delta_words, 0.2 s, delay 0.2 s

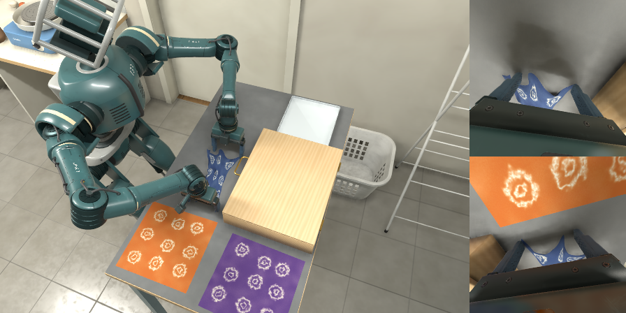R -161 1075 624, 3 99 15, -93 -3 38, 99. L -77 1076 850, -7 99 -13, 94 2 -35, 98. Base. Camera 1091, -4 79 61, 100 5 0

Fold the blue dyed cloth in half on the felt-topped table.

R up 15 tipaway 0 open 3 L up 15 tipleft 1 open 3 B500500500
